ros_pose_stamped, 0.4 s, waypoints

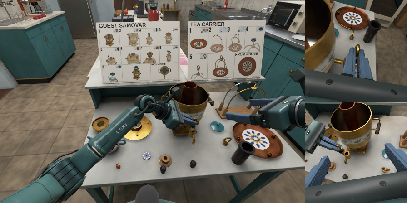R 423 -292 1046, 72 39 -58, 48 -88 1, 110. L 478 -169 930, 3 -86 -50, -100 -5 1, 5. Base. Camera 115 -3 1345, 76 -2 -65, -3 -100 0
right_pose: {position: {x: 0.4234, y: -0.2919, z: 1.0463}, orientation: {x: -0.860, y: -0.221, z: -0.447, w: 0.112}}
right_gripper: {position: 0.1100}
left_pose: {position: {x: 0.4781, y: -0.1686, z: 0.9301}, orientation: {x: 0.629, y: -0.597, z: 0.358, w: 0.348}}
left_gripper: {position: 0.0049}
base: {forward: 0.0000, left: 0.0000, turn_left: 0.000}

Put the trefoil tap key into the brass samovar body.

right_pose: {position: {x: 0.4231, y: -0.2915, z: 1.0465}, orientation: {x: -0.859, y: -0.222, z: -0.447, w: 0.112}}
left_pose: {position: {x: 0.4873, y: -0.1781, z: 0.9171}, orientation: {x: 0.628, y: -0.597, z: 0.361, w: 0.344}}
left_gripper: {position: 0.0000}
base: {forward: -0.0002, left: 0.0001, turn_left: 0.000}
